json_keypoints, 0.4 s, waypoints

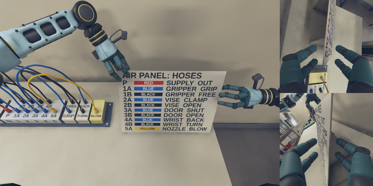R 448 -331 180, 17 97 -19, 85 -24 -47, 41, tips 19 -28 131, 19 29 131, -19 29 131, -19 -28 131. L 499 64 261, -27 -49 -83, -93 -9 36, 41, tips 19 28 131, 19 -29 131, -19 -29 131, -19 29 131. Base. Head 0 54. Camera 127 -2 649, 58 0 -81, 0 -100 0
{"right": {"points": [427.7, -447.4, 203.5, 421.9, -324.1, 194.3, 473.5, -338.7, 165.8], "thumb": [18.6, -28.1, 131.4], "index": [18.6, 28.9, 131.1], "middle": [-18.6, 28.8, 131.0], "ring": [-18.6, -28.4, 131.1]}, "left": {"points": [532.1, 122.3, 360.8, 471.1, 61.0, 272.2, 527.6, 66.2, 250.6], "thumb": [18.6, 28.0, 131.1], "index": [18.6, -28.9, 130.9], "middle": [-18.6, -29.0, 130.9], "ring": [-18.6, 28.6, 130.8]}, "base": [0.0, 0.0, 0.000], "head": [0.001, 0.949]}

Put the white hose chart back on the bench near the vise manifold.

{"right": {"points": [431.5, -422.4, 198.6, 433.1, -301.0, 185.6, 470.9, -311.8, 165.2], "thumb": [18.6, -18.5, 131.3], "index": [18.6, 20.9, 131.1], "middle": [-18.6, 20.8, 131.0], "ring": [-18.6, -20.4, 131.1]}, "left": {"points": [525.5, 110.0, 338.8, 471.2, 49.0, 248.0, 513.3, 52.8, 231.5], "thumb": [18.6, 19.7, 131.1], "index": [18.6, -20.9, 130.9], "middle": [-18.6, -20.9, 130.9], "ring": [-18.6, 22.2, 130.8]}, "base": [0.0, -0.2, 0.000]}
